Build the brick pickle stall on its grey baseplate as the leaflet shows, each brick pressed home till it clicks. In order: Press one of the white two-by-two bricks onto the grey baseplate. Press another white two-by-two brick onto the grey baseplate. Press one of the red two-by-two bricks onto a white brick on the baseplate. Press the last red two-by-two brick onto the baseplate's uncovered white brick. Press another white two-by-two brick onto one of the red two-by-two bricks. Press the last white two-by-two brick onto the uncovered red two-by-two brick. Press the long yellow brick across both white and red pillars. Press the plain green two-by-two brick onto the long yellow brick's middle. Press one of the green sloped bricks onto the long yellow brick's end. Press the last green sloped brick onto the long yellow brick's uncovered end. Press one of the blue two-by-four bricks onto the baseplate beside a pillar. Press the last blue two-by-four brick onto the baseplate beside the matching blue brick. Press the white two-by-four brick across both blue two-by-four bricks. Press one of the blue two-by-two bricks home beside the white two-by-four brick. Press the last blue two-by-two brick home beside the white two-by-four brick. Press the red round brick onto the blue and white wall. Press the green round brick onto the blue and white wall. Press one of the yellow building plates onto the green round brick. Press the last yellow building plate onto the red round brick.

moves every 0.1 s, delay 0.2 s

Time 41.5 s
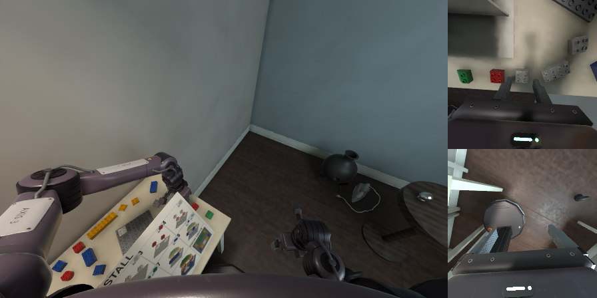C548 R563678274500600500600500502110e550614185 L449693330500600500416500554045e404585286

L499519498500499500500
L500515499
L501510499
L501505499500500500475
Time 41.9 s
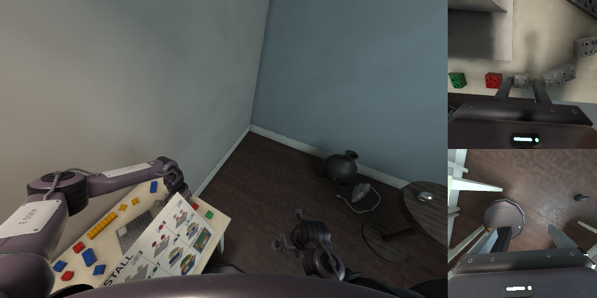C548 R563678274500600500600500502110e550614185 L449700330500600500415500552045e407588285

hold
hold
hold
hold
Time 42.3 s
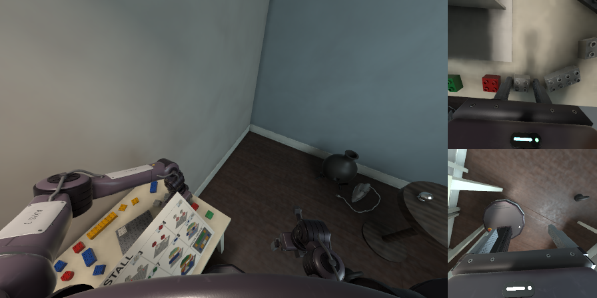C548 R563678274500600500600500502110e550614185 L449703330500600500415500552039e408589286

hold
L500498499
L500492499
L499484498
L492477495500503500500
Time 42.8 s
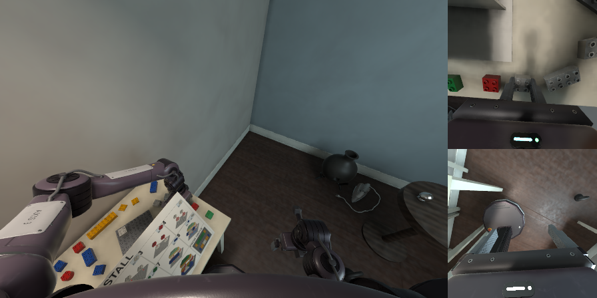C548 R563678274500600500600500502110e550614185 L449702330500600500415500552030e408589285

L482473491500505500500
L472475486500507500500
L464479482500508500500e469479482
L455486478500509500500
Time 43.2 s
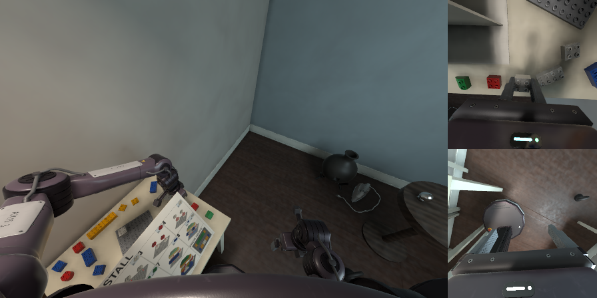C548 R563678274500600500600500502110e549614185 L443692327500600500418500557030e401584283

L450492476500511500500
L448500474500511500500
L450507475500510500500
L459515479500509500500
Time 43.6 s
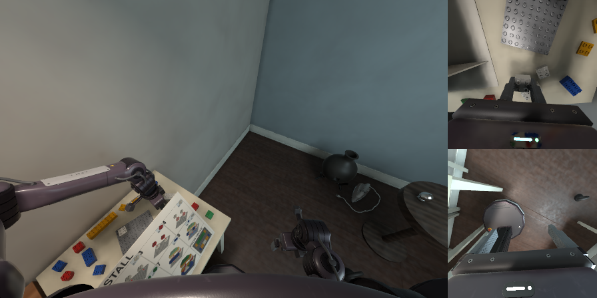C548 R563678274500600500600500502110e550614185 L423687318500600500427500569030e386576272

L469519485500507501500
L480517491500504501500
L488514493500502500500
L495510496500501500500
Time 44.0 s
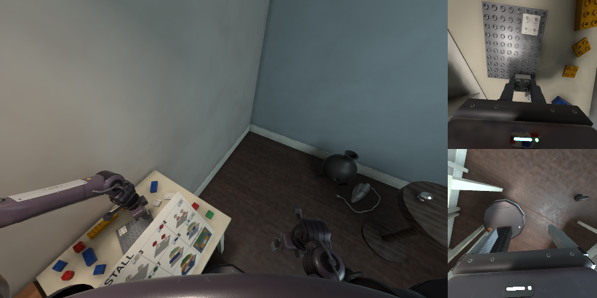C548 R563678275500600500600500502110e550614186 L406694310500600500436500577030e380574262

L499507498
L501503499
hold
L501499499
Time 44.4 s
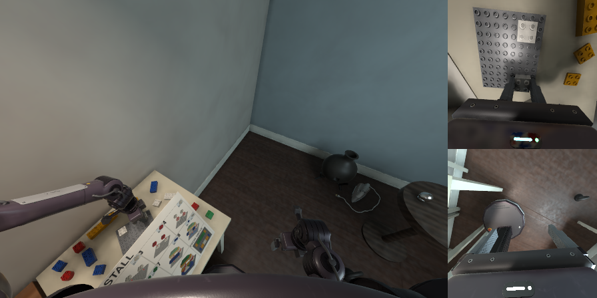C548 R563678274500600500600500502110e550614185 L404698309500600500437500578030e380575262

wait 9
L501500499
L501502499e502499504
L501503499
L500503499
L501506498
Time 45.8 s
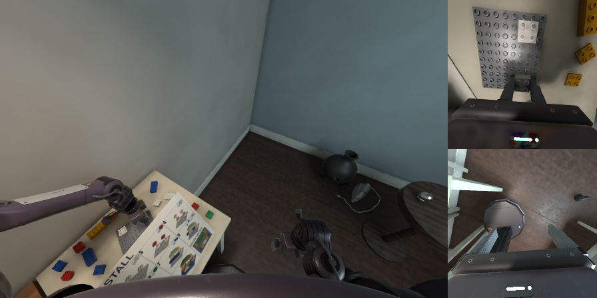C548 R563678275500600500600500502110e550614185 L404699309500600500437500578030e381576262

L501508499
L501507499
hold
hold
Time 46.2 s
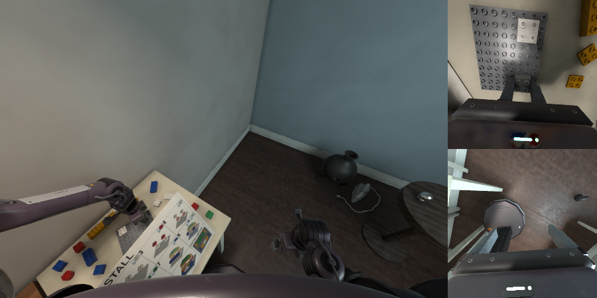C548 R563678275500600500600500502110e550614186 L403701309500600500437500578030e381577264

L501502499
L501500499500500500515
hold
hold
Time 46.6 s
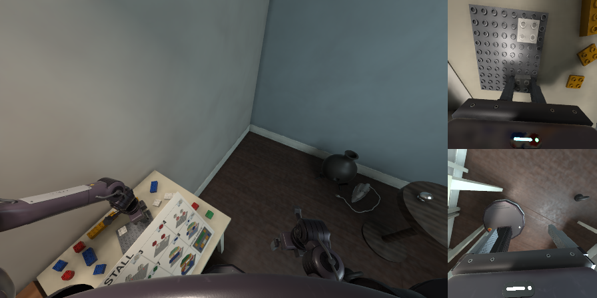C548 R563678275500600500600500502110e550614186 L403701309500600500437500578030e381577264

hold
hold
L501499499
L501497499
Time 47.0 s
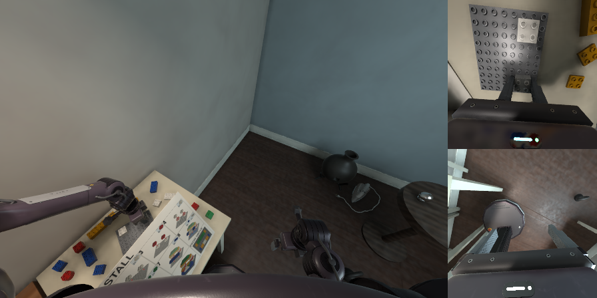C548 R563678275500600500600500502110e550614186 L404701309500600500437500578041e381577263

L501491499
L502484500501502500500
L506478503501508499500
L511476507501515498500
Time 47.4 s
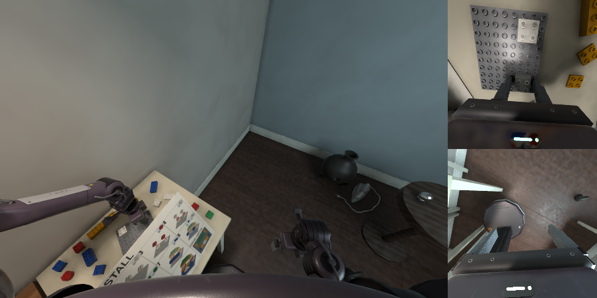C548 R563678274500600500600500502110e550614185 L404700309500600500437500578045e381576263

L519479511502521497500
L526485514502526496500
L533491516501531495500
L538497517501534495500e514501524
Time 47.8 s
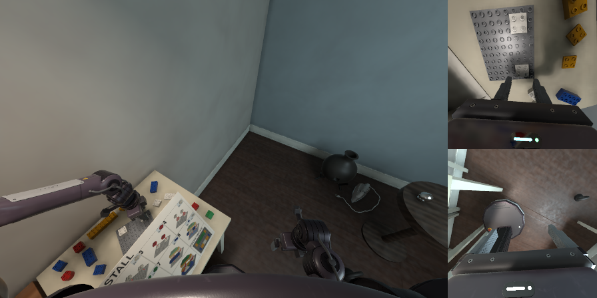C548 R563678275500600500600500502110e550614186 L408691312503600502455500589045e379572262

L542502515501535494500e519503529
L545505513500534494500
L547506510499531495500
L550506507499528496500
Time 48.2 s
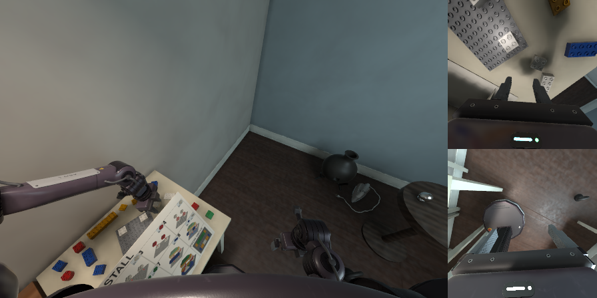C548 R563678275500600500600500502110e550614185 L424689319512599499504500600045e385572271

L553505504499522497500
L553504501499515498500
L545503499500509498500e527506519
L534502498500505499500
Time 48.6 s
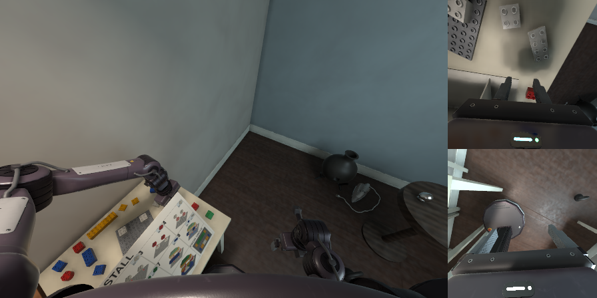C548 R563678274500600500600500502110e550614185 L446692323517598491545500590045e398577284

L522500499500503499500
L515500498
L507500498
hold
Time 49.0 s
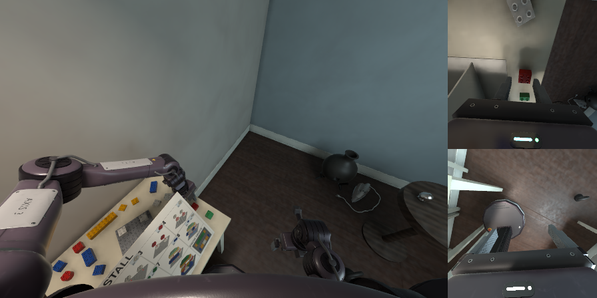C548 R563678274500600500600500502110e549614185 L461693323518598489554500584045e407579290

hold
L501499499
hold
hold
hold
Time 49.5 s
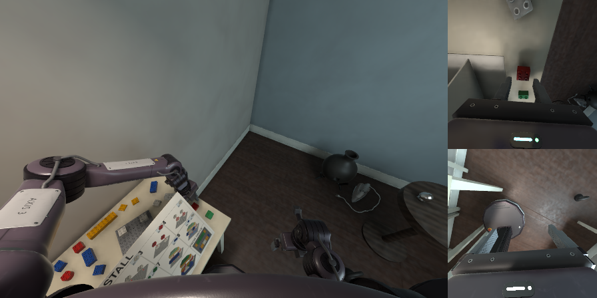C548 R563678274500600500600500502110e550614185 L463693323518598489554500584045e408579290

L501508500
L501517501
L501517500
L501513499
L500508500
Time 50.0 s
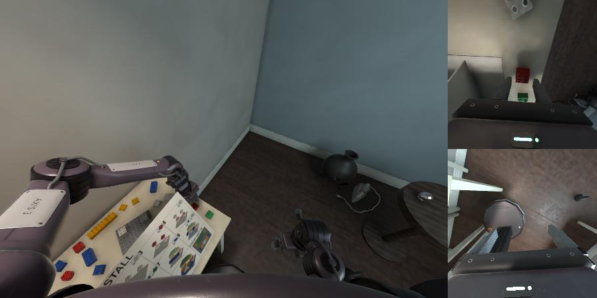C548 R563678274500600500600500502110e550614185 L464698323518598489554500584045e411583291

L500504499500500501475
L500501499
hold
hold
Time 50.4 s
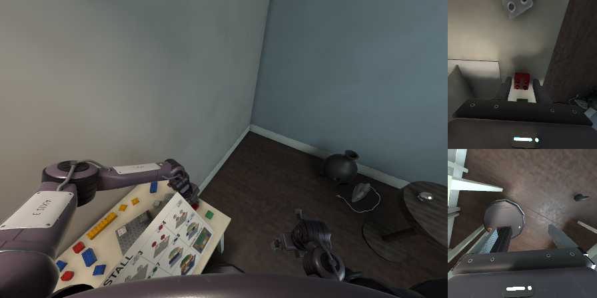C548 R563678274500600500600500502110e550614185 L464701323517598489554500584045e412584291

hold
hold
L500498499
L500492499
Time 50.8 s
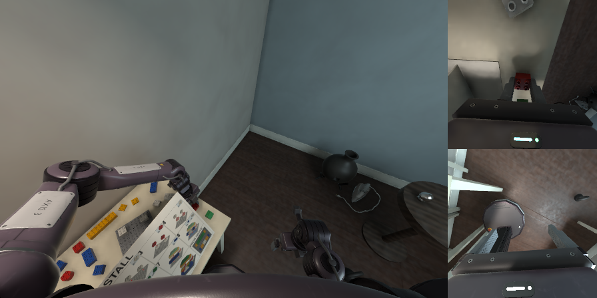C548 R563678274500600500600500502110e550614185 L464702323517598489554500584031e412584291

L498484499
L488480498
L476480496
L466480495500496499500
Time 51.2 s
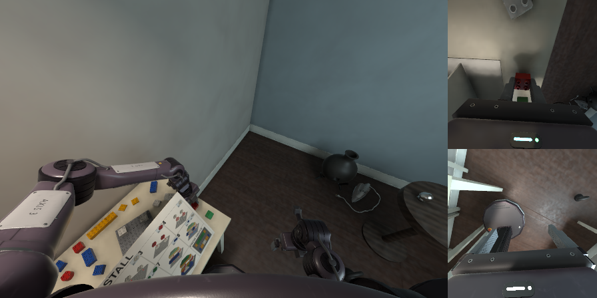C548 R563678274500600500600500502110e549614185 L463698323517598489554500584030e410582290

L461481494500492499500
L455484492500486500500
L453488491500479500500e467487472
L453491490500473500500
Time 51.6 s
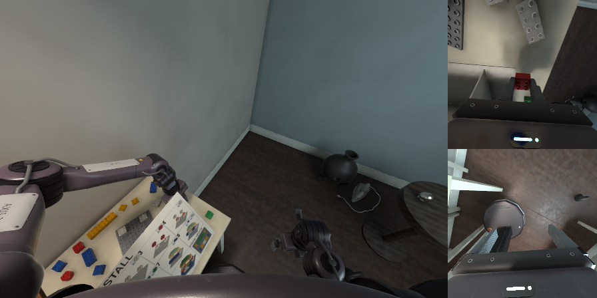C548 R563678274500600500600500502110e549614185 L449690321518598490548500587030e397576284

L454492489500470500500
L454494488500467500500
L456496488500465500500
L460498486500464500500
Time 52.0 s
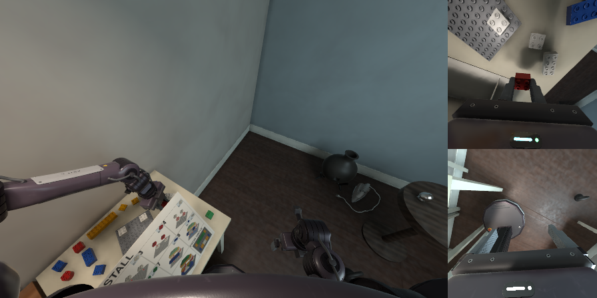C548 R563678274500600500600500502110e550614185 L429685318521598498511500599030e383571269

L465501485500466500500
L473508487500472500500
L482513491500480500500
L488514493500486500500
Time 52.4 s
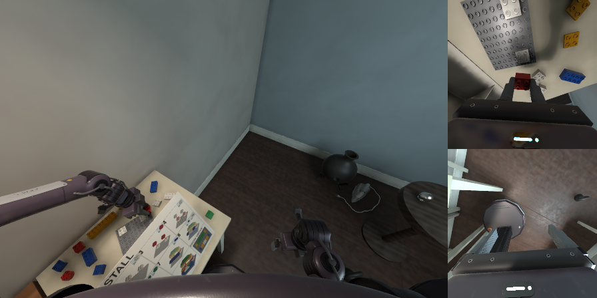C548 R563678275500600500600500502110e550614186 L409685312518598510454500589030e375568252

L493511495500491500500
L497509496500495501500
L500507498
hold
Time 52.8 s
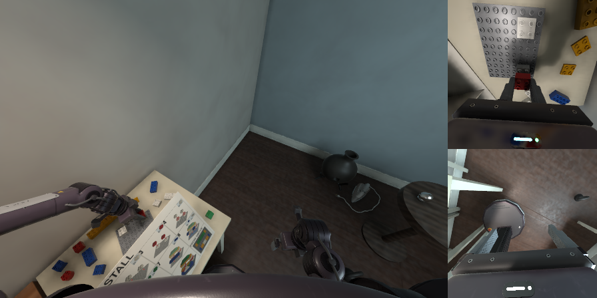C548 R563678275500600500600500502110e550614186 L404691309517598513438500579030e374569250

hold
hold
hold
hold
hold
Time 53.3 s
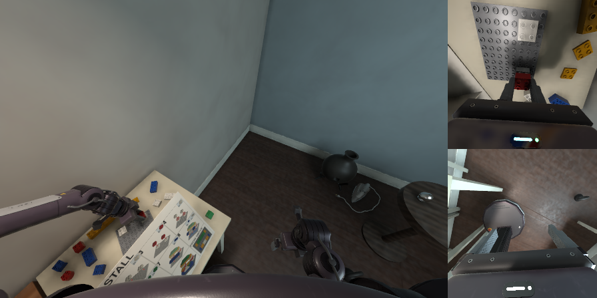C548 R563678275500600500600500502110e550614186 L404693309516598513437500578030e375570251

L502501500
L502503500
L502503500
L501503499
L501506499e502500505
L501509498
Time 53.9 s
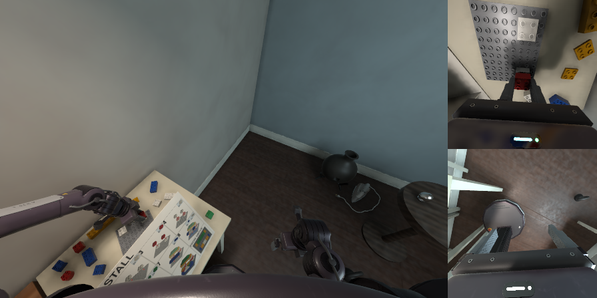C548 R563678275500600500600500502110e550614186 L404694309516598513437500578030e375571252

L501510498
hold
hold
hold
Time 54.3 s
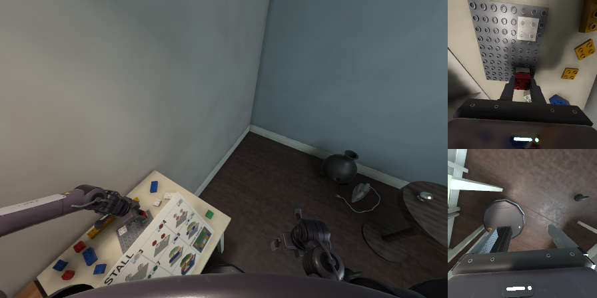C548 R563678275500600500600500502110e549614187 L403694311516598513437500578030e375571255

L501507498
L501504498
L501502498
L501500498
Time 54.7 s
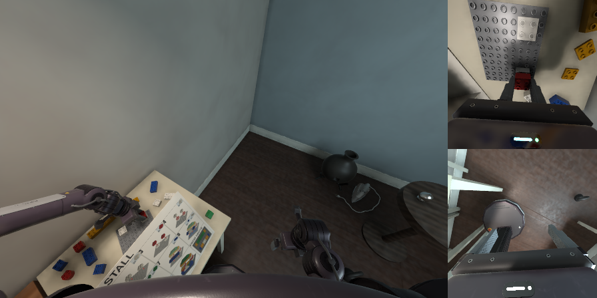C548 R563678275500600500600500502110e550614187 L404694310516598513437500578030e375571254

L501498498
L501497498
hold
hold
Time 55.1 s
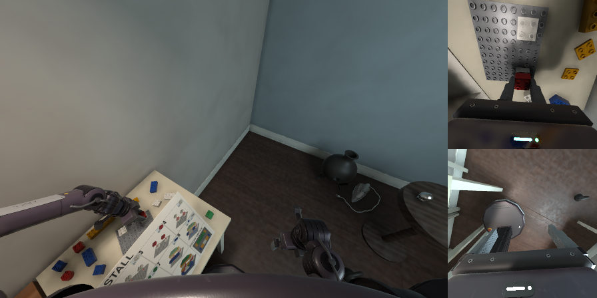C548 R563678275500600500600500502110e550614185 L404694309516598513437500578030e375570252

L501500500
L501503500
L501506499
L501508499
